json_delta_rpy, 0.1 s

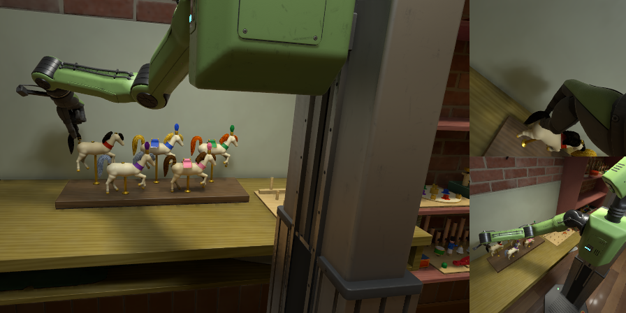R 425 -657 193, -19 -10 -98, -2 -99 11, 1, tips 16 36 124, 16 59 125, 7 45 63, -10 43 55. Base. Camera 168 446 412, -22 -94 -25, -98 21 7

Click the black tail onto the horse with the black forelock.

{"arm": {"position": {"x": -0.2, "y": -0.9, "z": 2.5}, "rotation": {"roll": -0.4, "pitch": -0.3, "yaw": -0.4}, "grip": 0.00}}
